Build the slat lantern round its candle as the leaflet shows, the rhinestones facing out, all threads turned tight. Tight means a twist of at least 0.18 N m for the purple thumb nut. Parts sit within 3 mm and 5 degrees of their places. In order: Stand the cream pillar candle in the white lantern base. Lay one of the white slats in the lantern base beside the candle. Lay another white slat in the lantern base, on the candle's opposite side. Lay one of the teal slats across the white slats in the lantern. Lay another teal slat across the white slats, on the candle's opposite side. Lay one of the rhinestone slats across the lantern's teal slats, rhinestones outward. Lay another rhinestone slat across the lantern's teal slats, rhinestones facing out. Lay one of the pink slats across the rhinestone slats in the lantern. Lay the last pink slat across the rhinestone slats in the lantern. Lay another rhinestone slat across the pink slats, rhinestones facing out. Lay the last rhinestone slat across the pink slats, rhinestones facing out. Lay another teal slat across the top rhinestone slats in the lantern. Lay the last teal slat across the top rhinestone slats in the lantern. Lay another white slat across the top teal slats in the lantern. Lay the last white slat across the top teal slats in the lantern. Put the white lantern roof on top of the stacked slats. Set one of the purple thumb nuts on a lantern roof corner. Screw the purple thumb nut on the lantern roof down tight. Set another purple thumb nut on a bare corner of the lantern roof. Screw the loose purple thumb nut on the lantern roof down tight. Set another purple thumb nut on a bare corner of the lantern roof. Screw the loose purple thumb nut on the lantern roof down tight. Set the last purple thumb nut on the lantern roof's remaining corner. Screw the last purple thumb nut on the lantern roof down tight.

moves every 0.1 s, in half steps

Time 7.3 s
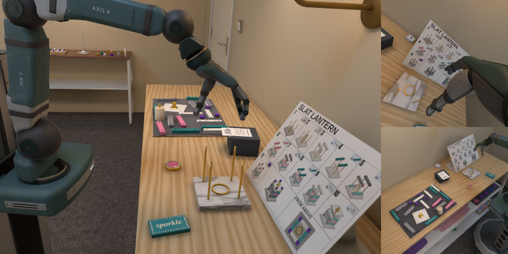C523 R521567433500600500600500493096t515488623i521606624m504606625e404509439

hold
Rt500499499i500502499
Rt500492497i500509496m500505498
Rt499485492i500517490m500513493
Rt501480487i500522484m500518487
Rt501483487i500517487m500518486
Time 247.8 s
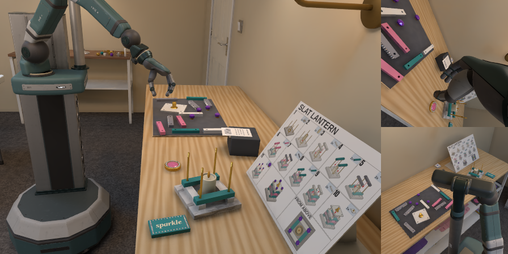C523 R476587539507591459599498512035t515522624i521572625m504572625e373494580

R566528600512492499500
R566534610512492499500
R562534618513492501500
R557536621513492501500
R554536624513492501500
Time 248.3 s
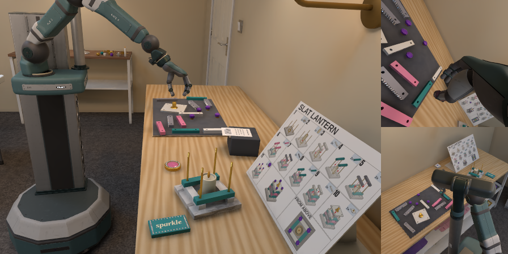C523 R493595568508595470598498520035t515522624i521572625m504572625e385502588

R548534626513492501500
R542534627511492502500
R536534629511492502500
R531534633511492502500
R526532633511492502500
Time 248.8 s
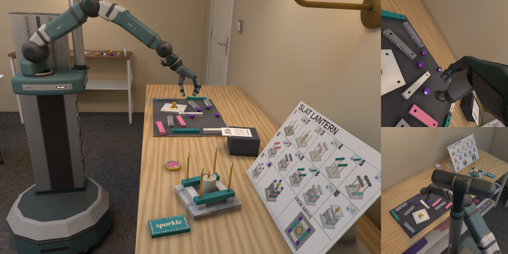C523 R504605602508598481596498527035t515522624i521572625m504572625e395512599

R519532634511492502500
R515532632510492503500
R510532628510494503500
R504530620510494503500
R499526606508494504500
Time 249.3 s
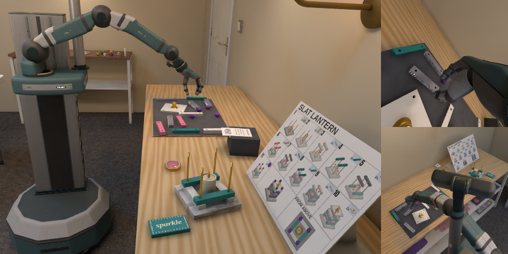C523 R507614636505599490595498533035t515522624i521572625m504572625e400523613

R498526587507496503500
R498530563506498501500
R496532540503498500500
R498520518
R500506507
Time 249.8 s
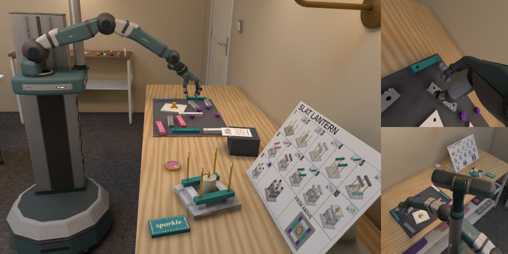C523 R507621651503600494594499535035t515522624i521572625m504572625e402531619

hold
hold
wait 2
R497498500
hold
hold
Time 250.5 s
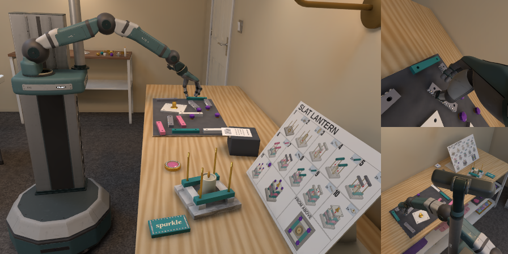C523 R507621651504600494594499535035t515522624i521572625m504572625e402531620

hold
R500524497
R500544497
R502548499
R500536500
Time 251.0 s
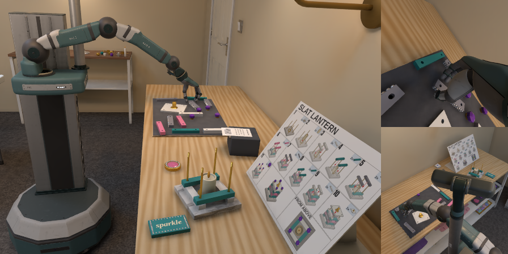C523 R507629651503600494594499535035t515522624i521572625m504572625e404535620

R500518500500500500500
hold
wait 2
Rt500505500i500495500m500495500
hold
Ri500495500m500495500
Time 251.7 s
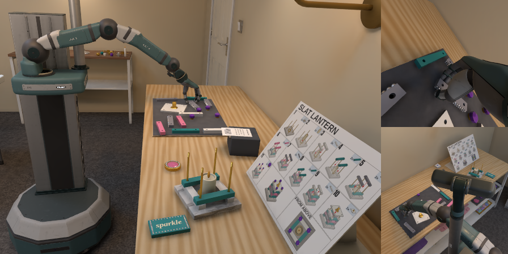C523 R507631651503600494594499535028t515525624i521568625m504568625e404537620

Rt500504500i500495500m500495500
Rt500504500i500495500m500495500
Ri500494500m500495500
Rt500501500i500494500m500495500
Rt500503499i500497499m500499499
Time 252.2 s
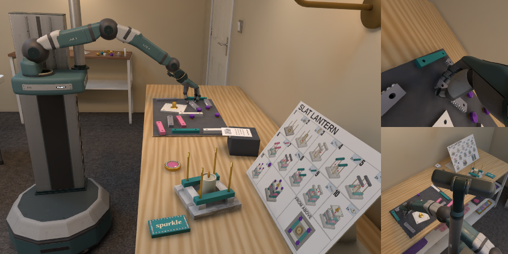C523 R507631651503600494594499535019t515528625i521562626m504562626e404537620

Rt501511497i500494497m500498498
Rt501519494i499491496m500497497
Rt501519494i499490496m500495498
Ri499489497
Rt502517495m500494498
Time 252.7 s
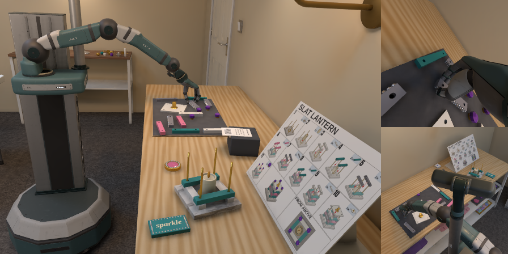C523 R507631651503600494594499535017t515530624i521562625m504563625e404537620

Ri500489496
hold
R496484498
R487458495
R466436487
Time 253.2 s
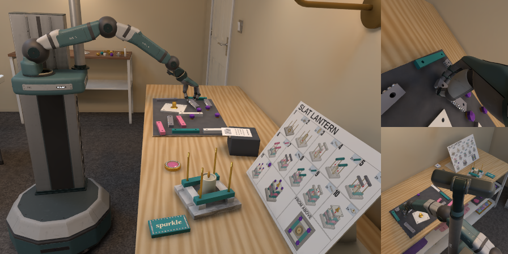C523 R506629651503600494594499535017t515530624i521561625m504562625e403533620

R438426475500502500500
R416424464
R399424459500502503500
R393424456500502503500
R391424455500504503500
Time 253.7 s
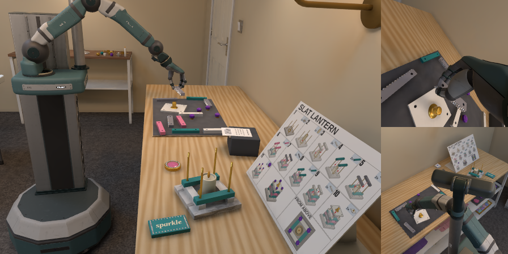C523 R483607642504600494594499533017t515530624i521561625m504562625e386504614

R394426455
R401430458500502503500
R412438462500502503500
R422446467500502503500
R445462478500502503500
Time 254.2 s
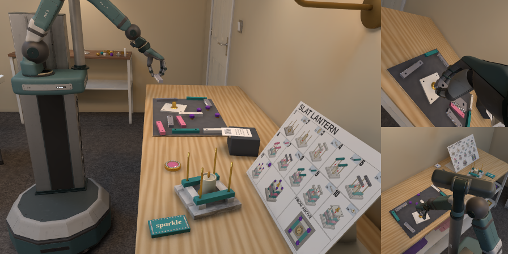C523 R458589631503600494595499531017t515530624i521561625m504562625e360485606

R475482489
hold
R502500499500500500500
R500500500500500500500
hold
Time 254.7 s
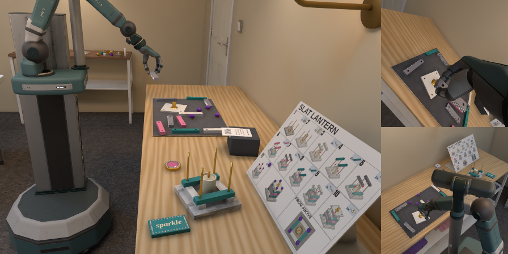C523 R455587630503600494595499530017t515530624i521561625m504562625e357483605

B501500500
B505500500
B511500500
B517500500
B522500500
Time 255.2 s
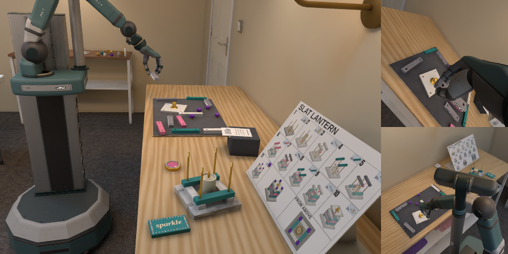C523 R456587626502600494595500530017t515530624i521561625m504562625e358483601

B528500500
B533500500
B538500500
B543500500
B548500500
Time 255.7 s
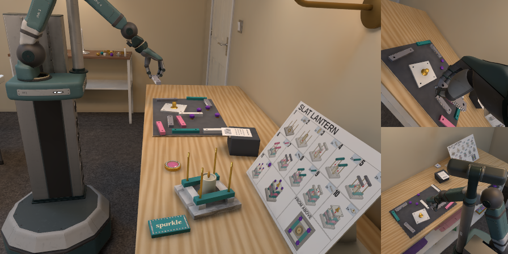C523 R460587608502600493595500530017t515530624i521561625m504562625e362483583

B552500500
B556500501
B559500501
B562500500
B565500500
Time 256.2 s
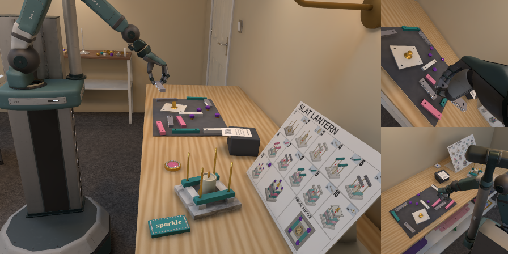C523 R467587578502600494595500530017t515530624i521561625m504562625e369483553

B568500500
B571500500
B572500500
B573500501
B574500501
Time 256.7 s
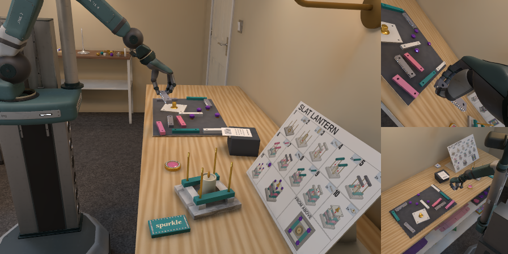C523 R476587540502600494595500530017t515530624i521561625m504562625e378483516

B574500500
B574500500
B574500500
B572500501
B571500500
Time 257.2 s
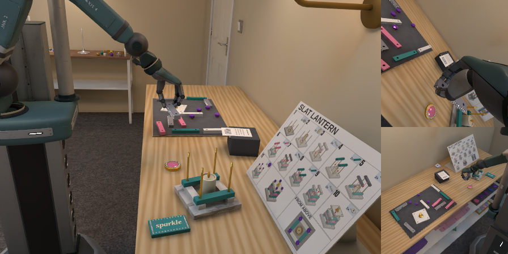C523 R486587501502600494595500531017t515530624i521561625m504562625e388483477

B569500500
B567500500
B564500501
B561500501
B558500500
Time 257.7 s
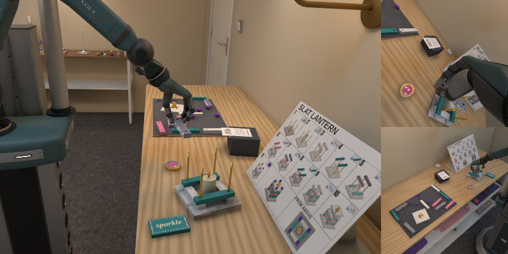C523 R494587467502600494595500531017t515530624i521561625m504562625e396483442

B554500500
B550500500
B545500500
B540500500
B535500500
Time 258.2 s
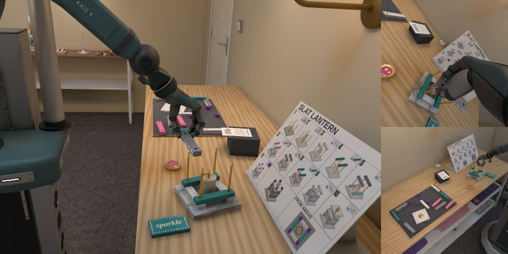C523 R500587441502600494595500531017t515530624i521561625m504562625e402483417

B530500500
B525500500
B520500500
B514500500
B508500500
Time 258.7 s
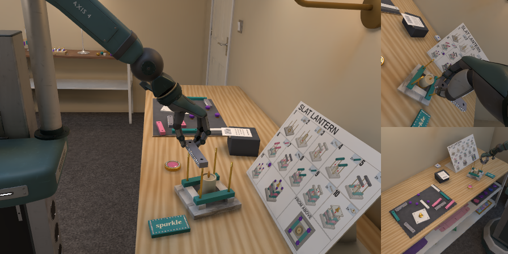C523 R503587429502600494595500531017t515530624i521561625m504562625e405483404

hold
hold
R499482506
R499470513500498500500
R496490532500492500500
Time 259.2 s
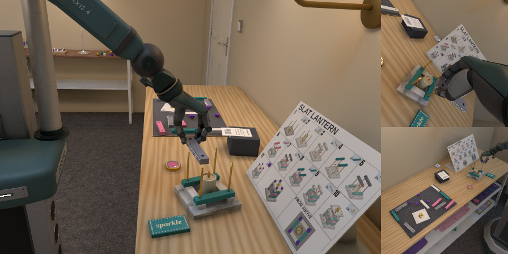C523 R503584430503600494595500531017t515530624i521561625m504562625e404483404

R497522551499488498500
R498538553499490498500
R497540544500492500500
R497536527
R498532514502498499500t503517495m501494498
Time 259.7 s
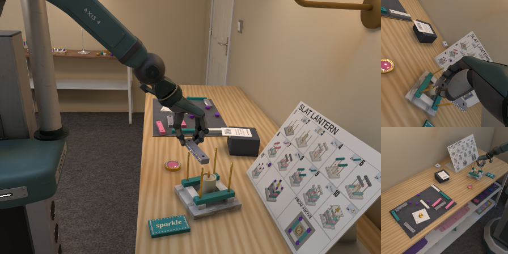C523 R503592441503600494592499539017t515530624i521561625m504562625e410486408

R499520506
R498506501
hold
hold
R502504499496496501500
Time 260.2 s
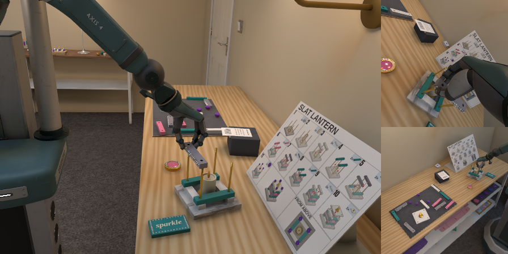C523 R503595441504600494592499539017t516530624i521562625m505562625e411486409

R502506499494494502500
R502504499
R499500498498498501500
R499498498
hold
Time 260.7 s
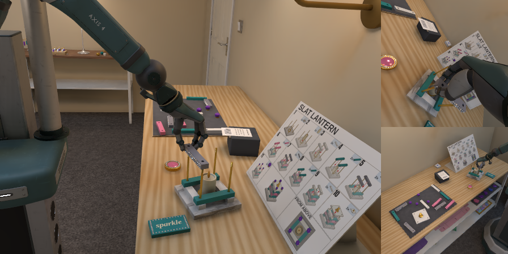C523 R503596441503600491591501542017t516530624i521562625m505562625e412487409

hold
R502502499500500497500
R502504499
hold
hold
hold
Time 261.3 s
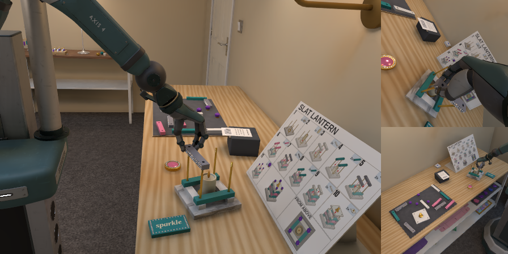C523 R503596441504600492591500542017t516530624i521562625m505562625e412487409

R500502500502502499500
R500504500
R500504500
R500506500
R500510500
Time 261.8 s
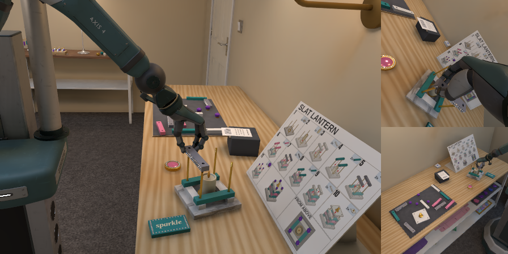C523 R503598441504600492591499542017t516530624i521562625m505562625e413487409

R499512498
R497508500
hold
R500500500
hold
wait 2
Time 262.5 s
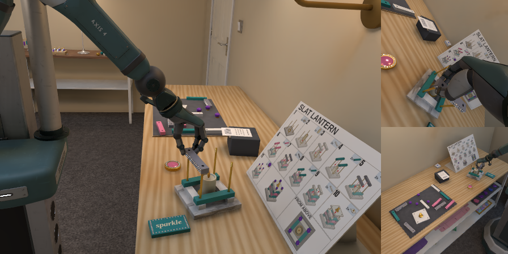C523 R503599441504600492591499542017t516530624i521562625m505562625e414488409

R500508500
R499518498
R499522498t501518495i499489497m500495498
R500522500
R500522500
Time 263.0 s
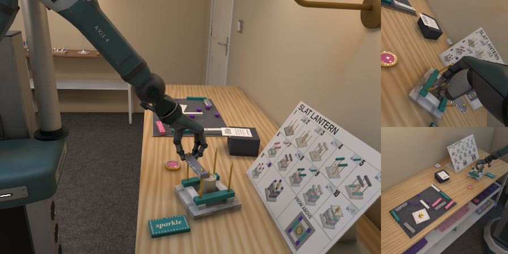C523 R503604441504600492591499542017t516530624i521562625m504562625e416489410

R500522500
hold
hold
R498500501
hold
hold
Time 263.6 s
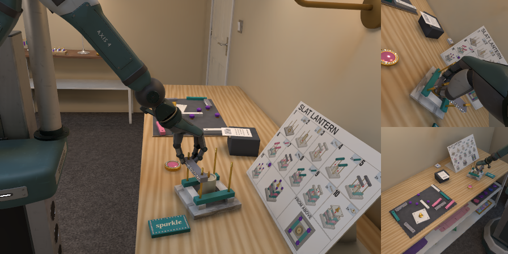C523 R503606441504600492591499542017t516531624i521562626m504562625e418490411

hold
R499508498
R500518497
R502522499
R500522500
R500522500
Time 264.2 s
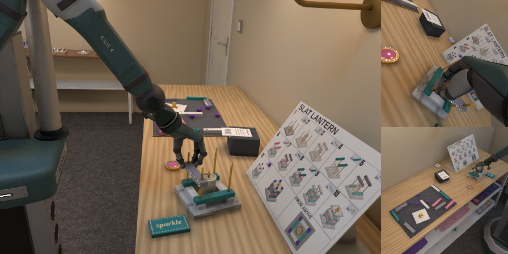C523 R503611441504600492591499542017t516530624i521562626m504562625e420492412

R500522500
R500512500
hold
hold
R500510500t500517494
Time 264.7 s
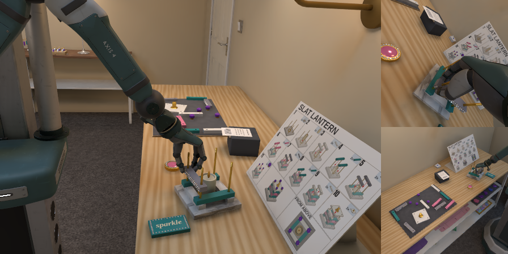C523 R503614441504600492591499542017t516530624i521562626m504562625e422494412

R500520500
R500524500
R498522501
R498522501
R500518500
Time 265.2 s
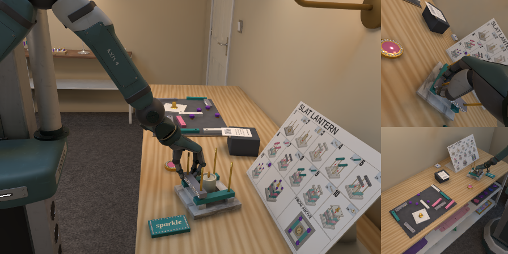C523 R503620441504600492591499542017t515531624i521562626m504562625e426496413

R500510500
R499504498
hold
hold
Rt501513496i500491497m500496498
Rt500504499i500497499m500499499
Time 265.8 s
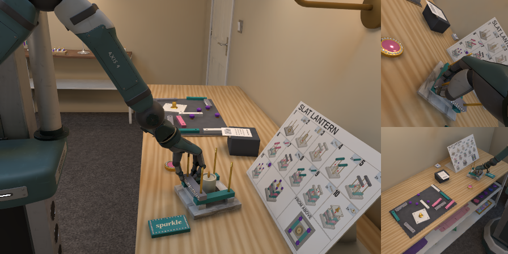C523 R503621441504600492591499541017t515530624i521562626m504563625e427497414

Rt500499500i500501500m500501500
Rt500497500i500503500m500503500
Rt500496500i500506500m500505500
Rt500492500i500511500m500508500
Rt500494500i500511500
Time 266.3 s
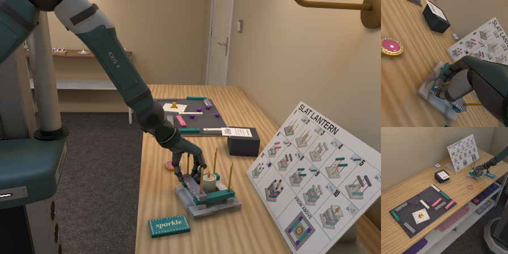C523 R503621441504600492591499542027t515525624i521567625m504568625e427497414

Rt500497500i500510500
hold
hold
hold
Ri500501500
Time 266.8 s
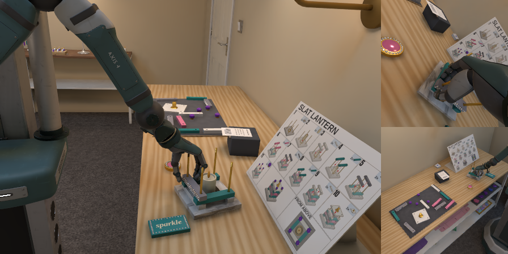C523 R503621441504600492591499542037t515522624i521575625m504572625e427497414

Ri500500501
R500498503i500499501
R491484519500496500500i500499501
R484464536500492500500i500498500
R484434536500492500500i500497499
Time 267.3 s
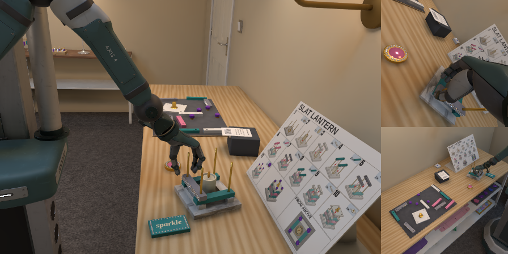C523 R501616446505600493589499545036t515522624i521574626m504572625e424495414

R491414521
R510418480500506500500
R535434438500514500500
R551460410500520500500
R556482396500524500500
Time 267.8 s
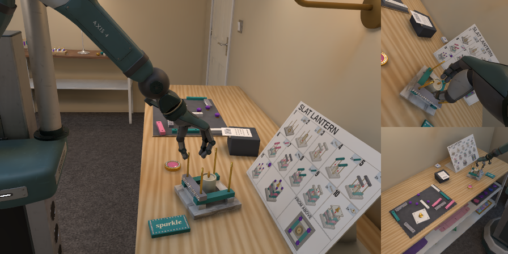C523 R508599433504600492594499535035t515522624i521572625m504572625e415488408

R558484392500524500500
R555476392500522500500
R550466398500520500500
R547462408500518500500
R541462419500516500500
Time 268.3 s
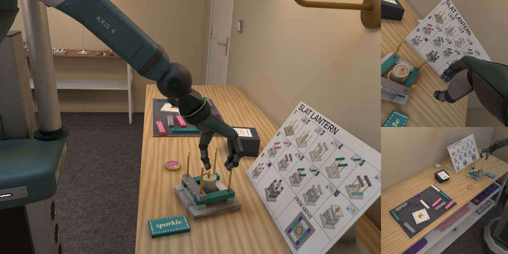C523 R522591408502600492599499516035t515522624i521572625m504572625e419490400

R534466434499512498500
R518480460499506498500
R506492484
hold
hold
hold
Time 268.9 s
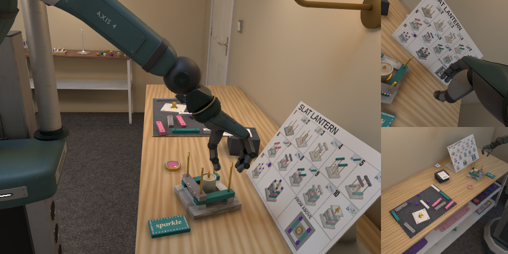C523 R525587401502600492599499512035t515522624i521572625m504572625e420490397

B497500500
B492500500
B485500500
B478500500
B472500500
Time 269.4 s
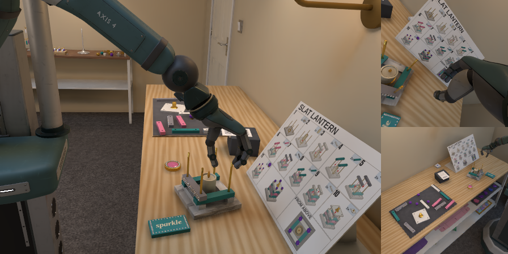C523 R524587407502600492599499512035t515522624i521572625m504572625e418490403

B466500500
B460500500
B455500500
B450500500
B446500500
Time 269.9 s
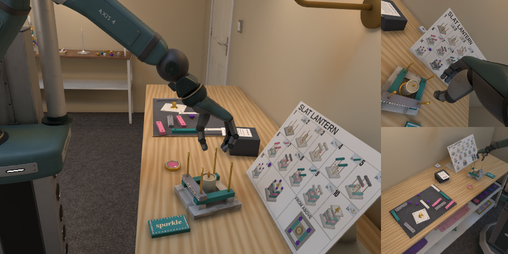C523 R519587428502600492599499512035t515522624i521572625m504572625e413490425

B441500500
B437500500
B434500500
B432500500
B430500500
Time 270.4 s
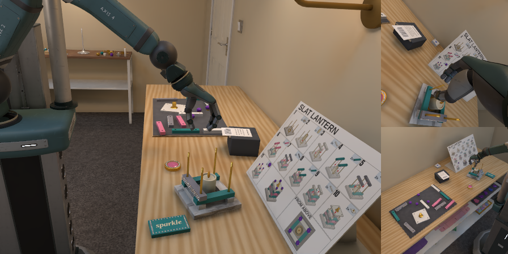C523 R510587462502600492599499512035t515522624i521572625m504572625e405490458

B429500501
B427500501
B426500500
B426500500
B428500500
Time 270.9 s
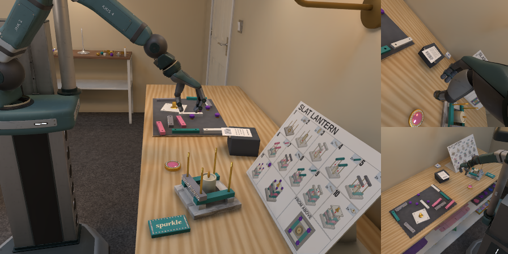C523 R501587501502600491599499513035t515522624i521572625m504572625e396490497

B429500500
B431500500
B433500500
B436500500
B439500500
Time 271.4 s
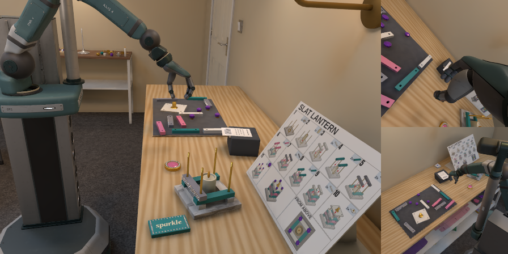C523 R492587537502600491599499513035t515522624i521572625m504572625e387490533

B443500500
B447500500
B452500500
B457500500
B463500500
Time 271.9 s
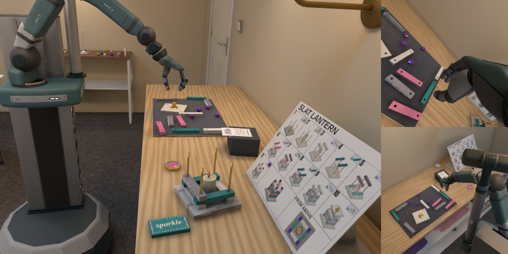C523 R486587564502600491599499513035t515522624i521572625m504572625e380490560

B469500500
B475500500
B481500500
B487500500
B493500500
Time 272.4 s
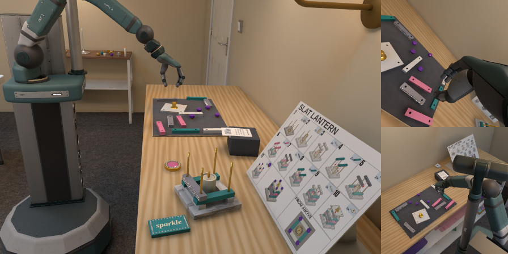C523 R483587576502600491599499513035t515522624i521572625m504572625e377490572

hold
hold
hold
hold
R499492496
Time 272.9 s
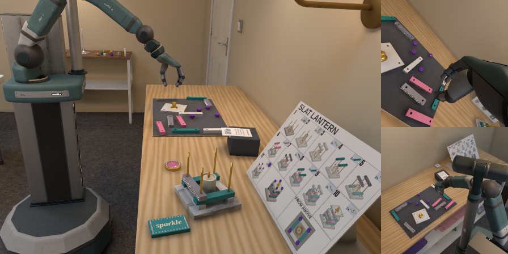C523 R482587576502600492599499513035t515522624i521572625m504572625e377490572

R501492487
R502530479497502500500
R504578470
R504604468497502500500
R502604469497502500500
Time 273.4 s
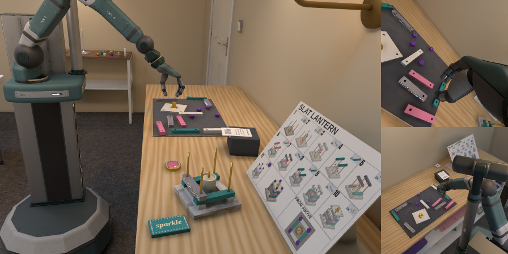C523 R483600571502599490599499511035t515522624i521572625m504572625e383494571

R502590472
R503580476497502500500
R501566484
R499550491
R499526496
